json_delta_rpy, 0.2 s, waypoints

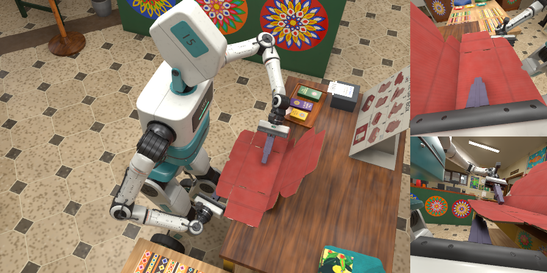R 277 -66 806, 19 98 7, 98 -19 0, 0. L 403 52 861, 0 -71 -70, -100 0 0, 0. Base. Camera 544 -918 2233, -25 57 -78, 93 37 -2

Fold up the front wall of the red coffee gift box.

{"right": {"position": {"x": -0.1, "y": -0.1, "z": 0.0}}, "left": {"position": {"x": -0.7, "y": 0.3, "z": -14.4}, "rotation": {"roll": 0.1, "pitch": -0.1, "yaw": 0.0}}}
